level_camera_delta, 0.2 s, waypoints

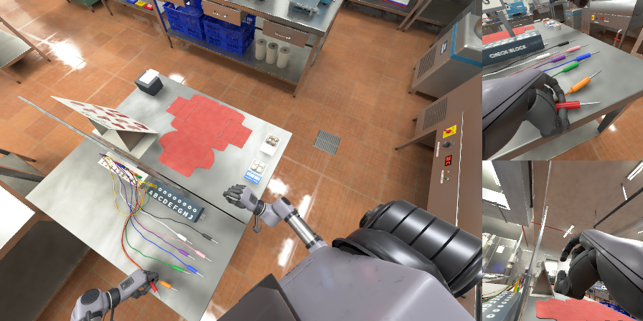R -70 686 107, -93 28 24, -16 -89 42, 8, tips 15 30 108, 22 63 109, 5 43 74, -11 40 66, -27 38 60. L -389 866 -254, 33 91 -26, -52 -6 -85, 2, tips 15 -34 107, 22 -57 109, 5 -44 73, -11 -40 65, -27 -38 59. Base. Head -34 69. Camera 861, 0 93 36, 100 0 0

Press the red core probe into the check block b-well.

R500500500500500500501t500500500i500500500m500500500r500501500l500501499 L500500500500500500498t503482491i499517489m500500497r500500497l500500497 B500500500
